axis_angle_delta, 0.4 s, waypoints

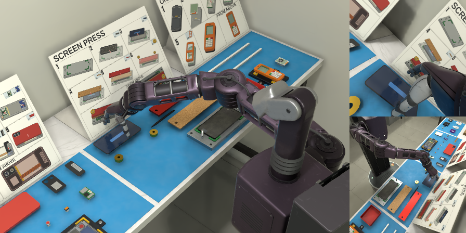R 649 78 52, 1 0 -100, 97 22 1, 81, tips 13 -9 104, 20 88 105, 5 87 106, -8 34 56, -18 33 50. Base. Camera -378 609 1105, 60 -45 -66, -59 -81 0

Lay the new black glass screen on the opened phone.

position: 0.1 0.1 -3.3; rotation: 0.14 -0.99 -0.01 1.0; thumb: 0.0 0.0 0.0; index: 0.0 0.0 0.0; middle: 0.0 0.0 0.0; ring: 0.0 0.0 0.0; little: 0.0 0.1 -0.1
